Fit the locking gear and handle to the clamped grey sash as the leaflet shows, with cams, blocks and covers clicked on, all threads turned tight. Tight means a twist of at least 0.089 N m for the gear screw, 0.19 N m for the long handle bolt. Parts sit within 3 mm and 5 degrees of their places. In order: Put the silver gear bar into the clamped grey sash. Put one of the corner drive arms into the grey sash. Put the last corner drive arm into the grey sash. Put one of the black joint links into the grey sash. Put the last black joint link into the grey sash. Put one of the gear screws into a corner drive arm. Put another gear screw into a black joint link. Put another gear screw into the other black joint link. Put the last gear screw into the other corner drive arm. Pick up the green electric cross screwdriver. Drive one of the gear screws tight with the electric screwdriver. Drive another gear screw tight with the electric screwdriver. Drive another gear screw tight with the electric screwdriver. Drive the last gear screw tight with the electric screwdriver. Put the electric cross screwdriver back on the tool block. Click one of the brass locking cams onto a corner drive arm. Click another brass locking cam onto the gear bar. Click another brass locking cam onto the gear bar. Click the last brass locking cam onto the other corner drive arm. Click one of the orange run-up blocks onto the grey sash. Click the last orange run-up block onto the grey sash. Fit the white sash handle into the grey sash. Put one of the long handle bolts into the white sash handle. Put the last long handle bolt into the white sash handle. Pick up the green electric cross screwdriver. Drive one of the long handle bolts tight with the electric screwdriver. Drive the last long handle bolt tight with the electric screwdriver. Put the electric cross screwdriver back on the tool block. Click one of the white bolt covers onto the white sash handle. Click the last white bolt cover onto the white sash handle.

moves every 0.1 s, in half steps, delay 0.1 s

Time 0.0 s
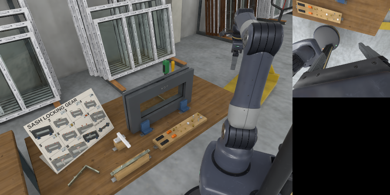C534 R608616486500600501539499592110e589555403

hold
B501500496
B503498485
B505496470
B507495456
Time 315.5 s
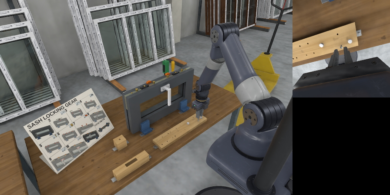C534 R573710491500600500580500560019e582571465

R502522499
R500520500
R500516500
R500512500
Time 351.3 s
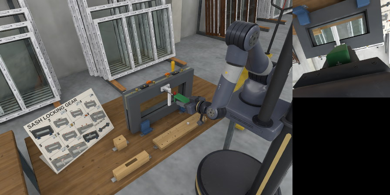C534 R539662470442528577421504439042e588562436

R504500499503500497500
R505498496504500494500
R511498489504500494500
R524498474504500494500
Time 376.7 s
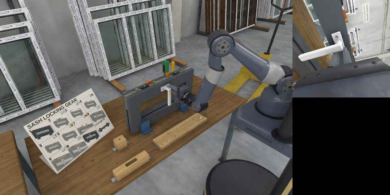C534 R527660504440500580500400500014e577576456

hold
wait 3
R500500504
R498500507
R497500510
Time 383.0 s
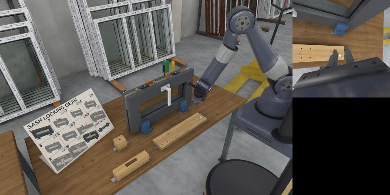C534 R566686498498588548554461575025e596554465

R525528499470522505500
R527532498470520505500
R530536499469520503500
R532544499469522503500
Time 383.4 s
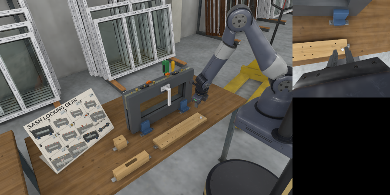C534 R572693498501596527567480572025e597556474

R533558498471522503500
R531566497472520504500
R522564496476516505500
R514552497484510502500
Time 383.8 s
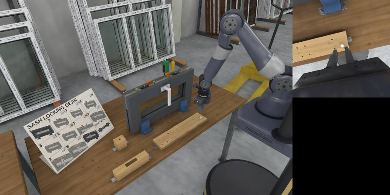C534 R578706498500600505578496563025e593566487

R507528497492504501500
R504508499498502501500
hold
hold
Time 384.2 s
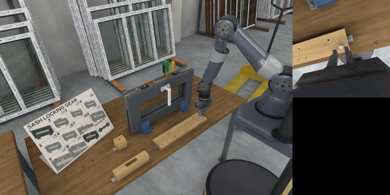C534 R579712497500600500580500560025e592569490

hold
hold
R502498499
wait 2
R503508501
R503518501
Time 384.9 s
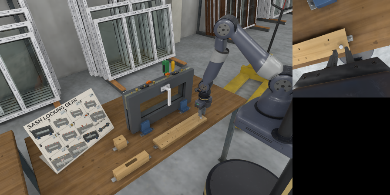C534 R579713497500600500580500560025e592570490

R501522502
R501520502
R502514499
R502510499
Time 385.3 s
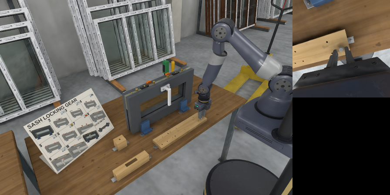C534 R579717498500600500580500560025e589574492

R502506499
R502504499
hold
hold
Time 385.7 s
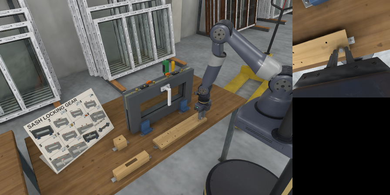C534 R579718498500600500580500560025e589575492

R503498501500500500475
hold
hold
hold
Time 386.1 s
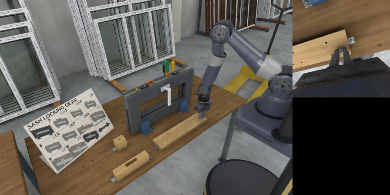C534 R579718498500600500580500560014e589575492

hold
hold
R500480500
R497460499501502504500
R488458496504512511500
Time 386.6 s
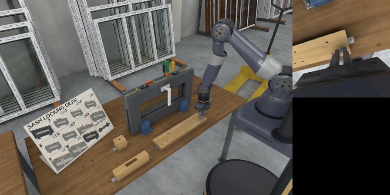C534 R579714498499600501580500560014e591571491

R476466494507518519500
R463462488509520522500
R454454486510520526500
R449450483511518528500
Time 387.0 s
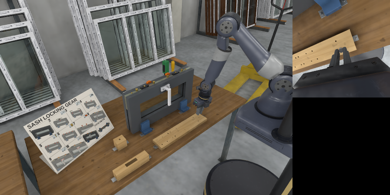C534 R571705496483598508587511547014e594563484

R450450483509518529500
R454452481509520529500
R459456482507520529500
R465458486506520528500
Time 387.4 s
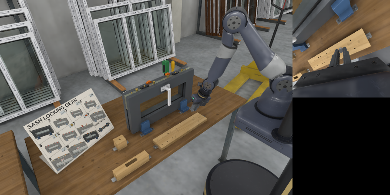C534 R560695492464592519589527536014e596557475

R467460487506522528500
R472466487504522528500
R475470490504522528500
R476470492504522528500
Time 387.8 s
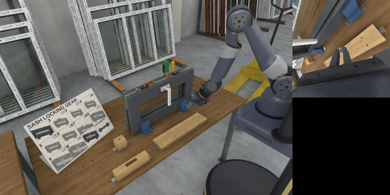C534 R553687489450582529587545522014e596555468

R476470492504522528500
R474470495504520528500
R473470497504520528500
R471472498504520528500
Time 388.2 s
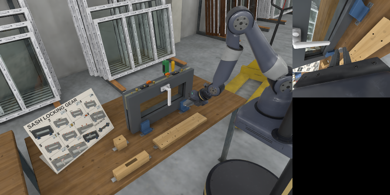C534 R547680488440569540578562510014e594556462

R469472497505520530500
R466470500505518530500
R466470500505518530500
R466472500503518531500
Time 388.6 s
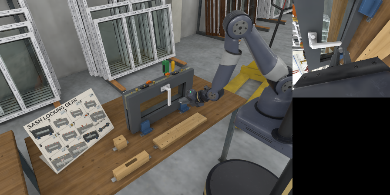C534 R540674487433552552563578502014e590559456

R466470500504516533500
R467472502505516530500
R467470502506516532500
R469472503504516533500
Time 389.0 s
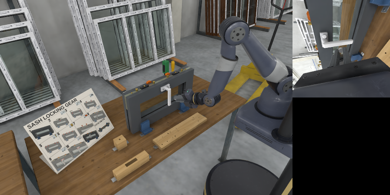C534 R532668487429534562542591499014e585564451

R471474503503516531500
R475476503503516531500
R480480503506514532500
R483482506506516532500
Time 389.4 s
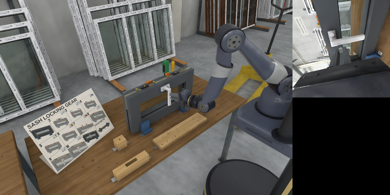C534 R526663488431515571519598498014e580570447

R486484508505516530500
R484488515505512524500
R481494524503508514500
R476496533501504508500
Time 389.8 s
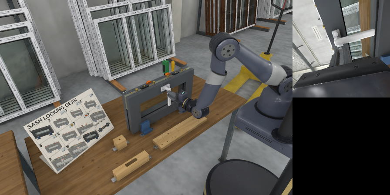C534 R522661491437501578501600500014e576577447

R476498533
R486498520
hold
R503498501
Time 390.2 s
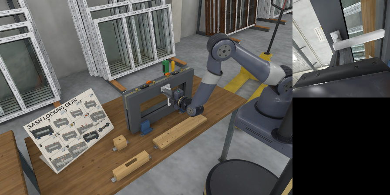C534 R518661496437500578500600500014e575578451

hold
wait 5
R500496506
R498494511
R498496511
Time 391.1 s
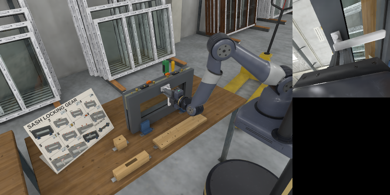C534 R518660497437500578500600500014e575578452

R498498507
R498498505
R496498506
hold
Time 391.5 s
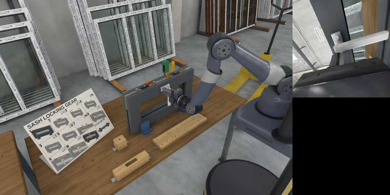C534 R518660498437500578500600500014e575578452

hold
R497500503
R501502502
R501500502
R503500503
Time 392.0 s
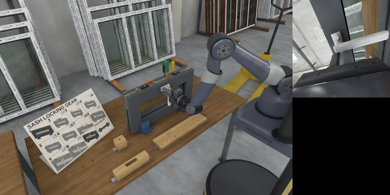C534 R518660498437499578499600501014e575578452

R501498504
R501496504
R501496502
R498496501
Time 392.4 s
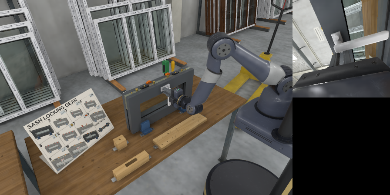C534 R518660498437500578500600500014e576577452

R498498501
R498500501
R501502502
R503502501
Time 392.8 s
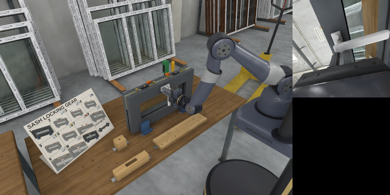C534 R517660498437499578500600500014e575578452

R501500504
R500498506
hold
hold
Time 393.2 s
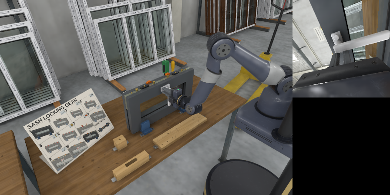C534 R517660498437500578500600500014e575578453

R495498508
R491498514
R486498518
R481498524
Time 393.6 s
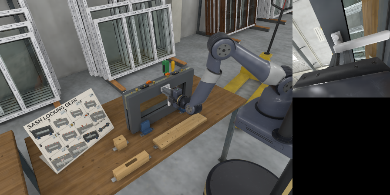C534 R517660498437500578500600500014e575578453

R478498528
R477500530
hold
hold
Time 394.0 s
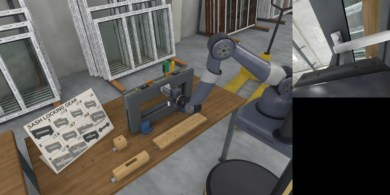C534 R516660499437499578500600501014e575578454

hold
R491500514
R498500505
R503500501
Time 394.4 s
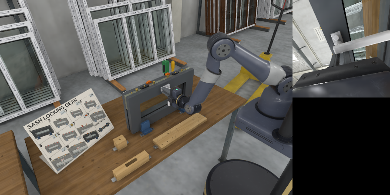C534 R516660499438499578500600501014e575578453

R506500498
R506500498
hold
hold
R504500500
